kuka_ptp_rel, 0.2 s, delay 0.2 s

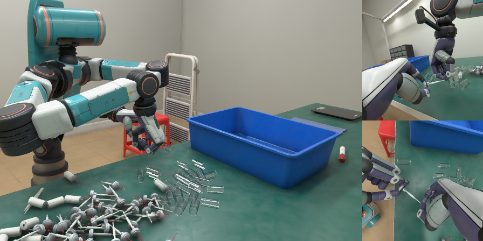R joints 78 73 -52 118 90 -97 38, 443 -300 48, -53 4 -85, 84 12 -52, 0, tips 17 41 103, 20 51 102, 6 34 80, -8 29 72, -17 28 67. L joints 105 -1 -106 125 8 -94 137, 440 -228 64, 41 -59 -70, -86 -1 -50, 3, tips 15 -32 122, 16 -65 123, 7 -35 86, -8 -31 77, -18 -32 69. Torso joints 178. Camera 603 -1140 413, -4 95 -29, 100 6 3

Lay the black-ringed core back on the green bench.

R: PTP_REL {A1 0.10, A2 -0.36, A3 0.02, A4 0.51, A5 -0.02, A6 -0.18, A7 0.81}
L: GRIP(2.5)
